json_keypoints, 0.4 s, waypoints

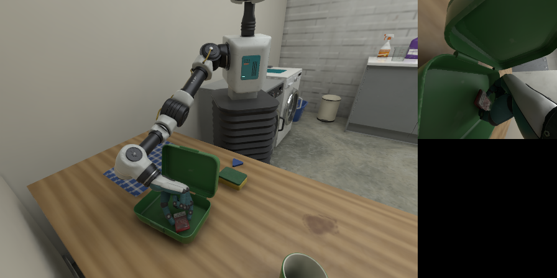R 609 -369 23, 57 10 -81, -16 99 0, 21, tips 14 22 124, 14 70 125, 6 45 63, -10 43 56, -22 42 50. Camera 985 -318 486, -87 10 -48, 14 99 -4
{"arm": {"points": [540.4, -380.5, 120.5, 612.7, -389.1, 23.0, 606.1, -348.8, 23.1], "thumb": [14.5, 21.8, 124.4], "index": [14.4, 70.3, 125.2], "middle": [6.2, 45.0, 62.8], "ring": [-10.2, 43.3, 55.6], "little": [-22.0, 41.8, 50.5]}}

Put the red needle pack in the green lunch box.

{"arm": {"points": [540.3, -379.6, 114.5, 612.9, -392.0, 17.0, 605.9, -346.0, 17.0], "thumb": [14.9, 17.0, 124.5], "index": [14.6, 75.1, 125.4], "ring": [-10.5, 42.7, 55.8], "little": [-21.3, 41.0, 51.1]}}
